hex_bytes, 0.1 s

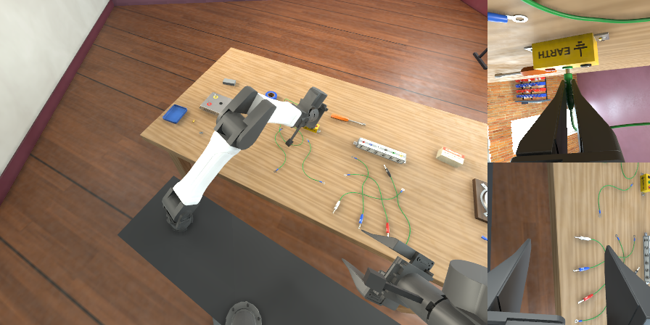R 248 479 78, -18 72 67, 53 -50 69, 75. L 293 643 606, 58 53 62, -73 0 68, 7. Camera 692, 0 85 53, 100 0 0

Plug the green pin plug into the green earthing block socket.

8008008008008008000008038008087FD820803FFF
